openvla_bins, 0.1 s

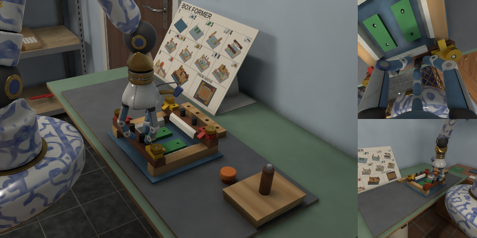R -93 40 945, -3 87 49, -30 46 -84, 27, tips 0 -21 146, 19 11 146, -19 11 146. Base. Camera 609, 3 -86 -51

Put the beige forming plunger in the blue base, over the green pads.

128 128 128 128 128 128 60 128 127 128 128 128 128 128 128 128 128 128 128
